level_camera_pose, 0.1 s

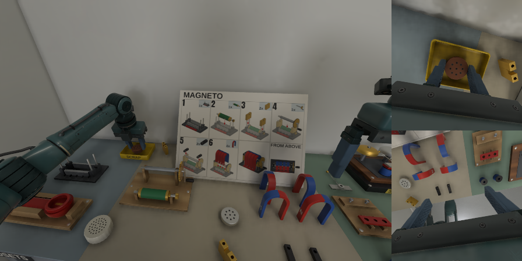R 314 202 210, 0 100 0, 99 0 -12, 110. L -243 377 545, 2 97 25, 100 0 -9, 45. Base. Camera 1233, 0 49 87, 100 0 0
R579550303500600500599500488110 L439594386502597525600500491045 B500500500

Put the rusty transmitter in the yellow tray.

L439595386502597525600500491060
